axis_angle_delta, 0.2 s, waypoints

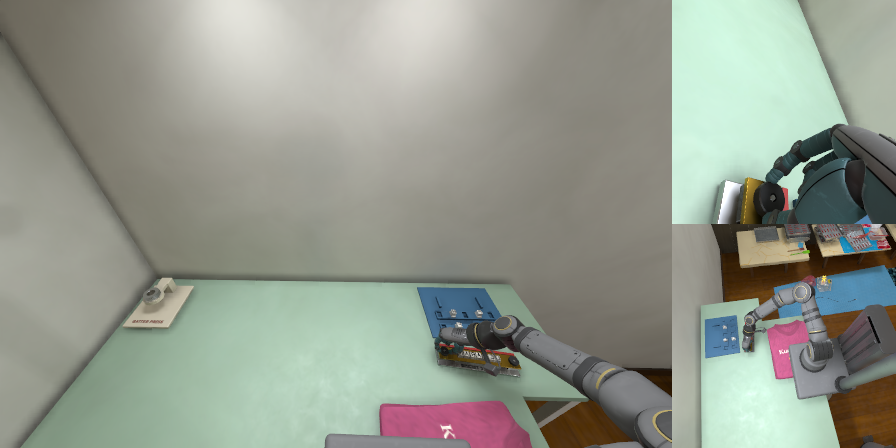R 404 -157 844, 0 -1 -100, 59 80 -1, 9, tips 6 24 104, 21 54 105, 5 38 58. Base. Camera 27 161 1576, 81 3 -58, 3 -100 0

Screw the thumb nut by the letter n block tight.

position: 0.0 -0.1 0.0; rotation: -0.45 -0.14 -0.88 0.1; gripper: 0.0; thumb: 1.1 1.2 -0.4; index: -0.6 -1.1 -0.4; middle: 0.0 0.0 -0.1
base: 0.0 0.0 0.0
